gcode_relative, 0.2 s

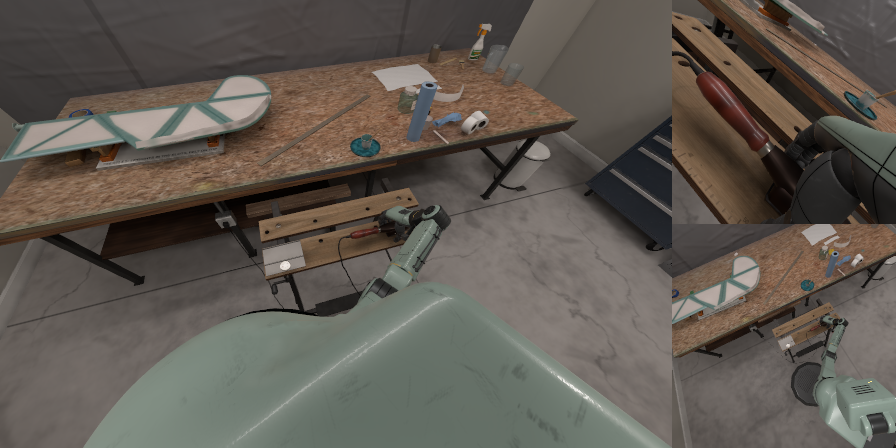R 285 -581 771, 4 5 -100, 97 -25 3, 71, tips 19 12 149, 27 101 150, 5 102 150, -16 101 145. Base. Head -45 56. Camera 80 -51 1597, 39 -40 -83, -71 -70 0

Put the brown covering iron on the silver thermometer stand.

G91 G1 X0.0 Y0.0 Z0.0 A0.0 B0.0 C0.0 S64.0
M100 (thumb) 0.0 2.4 0.0
M100 (index) 0.0 -2.9 0.0
M100 (middle) 0.0 1.2 0.0
M100 (ring) 0.0 -2.7 0.0
